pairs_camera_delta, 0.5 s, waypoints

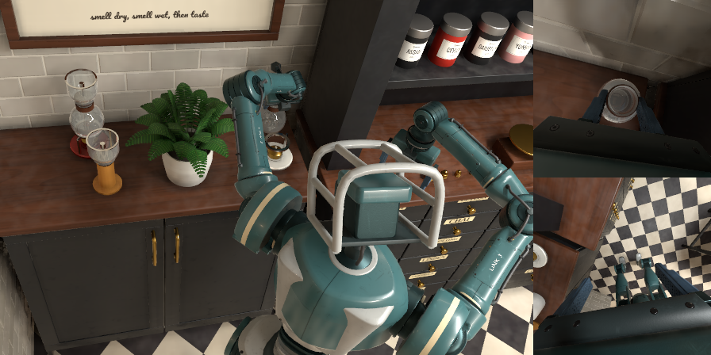R 353 -6 1454, -14 65 75, 80 52 -30, 110. L 25 -238 1821, -25 17 95, 95 -11 28, 50. Base. Camera 1315, 14 -65 -75

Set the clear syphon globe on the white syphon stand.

R: position x=+0 y=+0 z=+0 | L: position x=+30 y=-28 z=-62 grip=-11 | base forward=+0 left=+0 turn_left=+0.0
